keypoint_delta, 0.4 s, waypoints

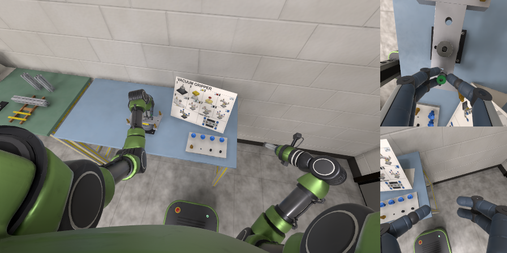R 397 637 276, 23 80 56, 93 -1 -37, 44, tips 0 -31 129, 12 30 131, -12 30 131. L -258 820 587, -1 100 -9, 16 9 98, 11, tips 0 14 145, 12 -15 146, -12 -14 146. Base. Camera 969, 0 85 52, 100 0 0

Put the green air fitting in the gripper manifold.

R502501499501498499493499504t500500500i500500500m500500500 L501503499496499490500501513t500491496i500508497m500508497 B500500500
